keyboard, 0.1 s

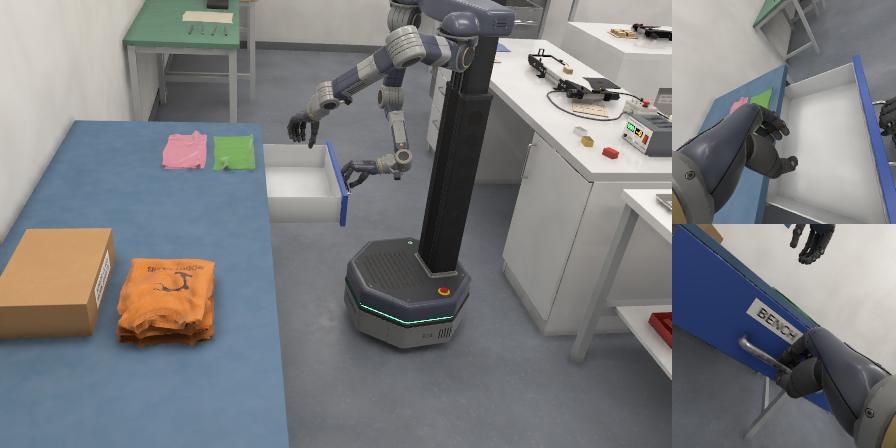R 109 1039 1994, -60 79 -9, -78 -61 -11, 2, tips 15 36 122, 22 56 127, 5 51 124, -12 51 121, -27 60 110. L -39 825 1885, -4 100 4, 59 6 -81, 36, tips 15 -21 125, 21 -72 125, 4 -72 125, -13 -73 122, -28 -74 109. Base. Camera 1727, 4 52 85, 100 -7 0

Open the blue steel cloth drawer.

R> d1 z19 index 0 -3 0 middle -1 -1 0 ring 0 -2 -1 little 0 -1 0
